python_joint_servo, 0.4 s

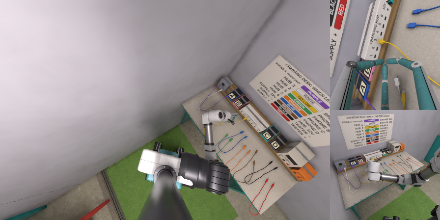R joints 1 17 -12 107 -34 -89 -105, 511 -466 92, 38 -70 -60, -23 56 -80, 6, tips 0 -9 200, 9 5 199, -8 4 200. Torso joints 488. Base. Camera 28 6 1142, 35 9 -93, 24 -97 0
arm.servo_j([0.025, 0.292, -0.211, 1.864, -0.601, -1.557, -1.829])
arm.gripper.move(0.006)
arm.move_thumb(0.000, -0.009, 0.200)
arm.move_index(0.009, 0.005, 0.199)
arm.move_middle(-0.008, 0.004, 0.200)
torso.move(0.488)
base.move(0.000, 0.000, 0.000)

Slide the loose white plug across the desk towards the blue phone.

arm.servo_j([0.297, 0.099, -0.202, 1.570, -0.614, -1.778, -1.700])
arm.gripper.move(0.000)
arm.move_thumb(0.000, -0.008, 0.200)
arm.move_index(0.007, 0.004, 0.199)
arm.move_middle(-0.007, 0.004, 0.199)
